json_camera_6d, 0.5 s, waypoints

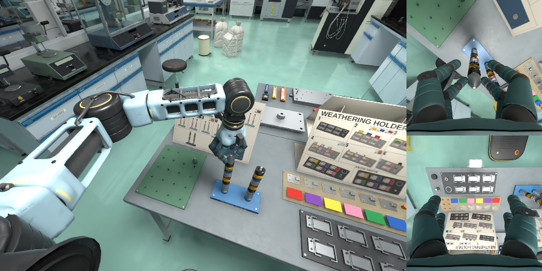R 502 124 232, 0 70 72, -95 -23 22, 112, tips 19 -66 131, 19 66 131, -19 66 131, -19 -66 131. L 81 60 555, 0 69 72, 89 -33 31, 45, tips 19 31 131, 19 -31 131, -19 -20 132, -19 20 132. Base. Head 19 46. Camera 686, 0 -70 -72
{"right": {"position": [0.502, 0.124, 0.232], "rotation": [-0.322, 0.679, -0.659, -0.947, -0.231, 0.224], "gripper": 0.112, "thumb": [0.019, -0.066, 0.131], "index": [0.019, 0.066, 0.131], "middle": [-0.019, 0.066, 0.131], "ring": [-0.019, -0.066, 0.131]}, "left": {"position": [0.081, 0.060, 0.555], "rotation": [-0.453, -0.642, 0.619, 0.892, -0.326, 0.314], "gripper": 0.045, "thumb": [0.019, 0.031, 0.131], "index": [0.019, -0.031, 0.131], "middle": [-0.019, -0.020, 0.132], "ring": [-0.019, 0.020, 0.132]}, "base": [0.000, 0.000, 0.000], "head": [0.329, 0.801]}

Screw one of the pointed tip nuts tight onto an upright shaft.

{"right": {"position": [0.502, 0.124, 0.232], "rotation": [-0.322, 0.679, -0.659, -0.947, -0.231, 0.224], "gripper": 0.112, "thumb": [0.019, -0.066, 0.131], "index": [0.019, 0.066, 0.131], "middle": [-0.019, 0.066, 0.131], "ring": [-0.019, -0.066, 0.131]}, "left": {"position": [0.071, 0.073, 0.543], "rotation": [-1.000, 0.018, -0.021, -0.028, -0.719, 0.694], "gripper": 0.045, "thumb": [0.019, 0.031, 0.131], "index": [0.019, -0.030, 0.131], "middle": [-0.019, -0.031, 0.132], "ring": [-0.019, 0.031, 0.131]}, "base": [0.000, 0.000, 0.000], "head": [0.329, 0.801]}
